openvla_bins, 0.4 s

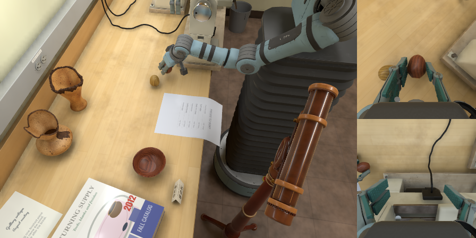R -4 -525 1143, 0 59 81, 15 -80 58, 120. L -51 -236 1119, -31 15 94, 82 -46 34, 43. Camera 1744, 0 -59 -81

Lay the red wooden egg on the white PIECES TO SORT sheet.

128 128 128 128 128 128 255 142 139 112 128 120 116 86
